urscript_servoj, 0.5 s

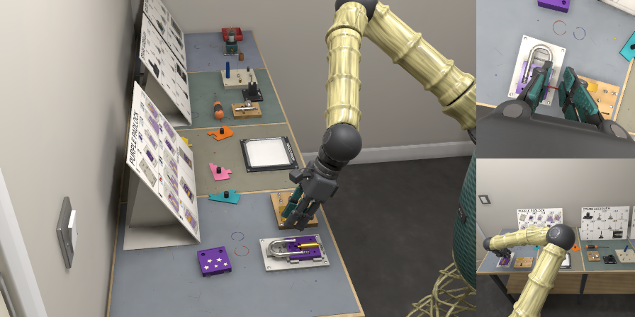R joints 127 22 67 121 -90 -64 87, 626 81 83, 41 8 -91, 20 -98 0, 23. Torso joints 478. Base. Camera 678 1081 930, 7 -83 -56, -100 -8 -1
servoj([2.2205, 0.3837, 1.1664, 2.1186, -1.5629, -1.1147, 1.5112])
rq_move(202)
set_torso([0.478])
set_base([0.000, 0.000, 0.0000])

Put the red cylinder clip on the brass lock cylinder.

servoj([2.2014, 0.3061, 1.1794, 2.0723, -1.5699, -1.1062, 1.5503])
rq_move(220)
set_base([0.000, 0.000, 0.0004])
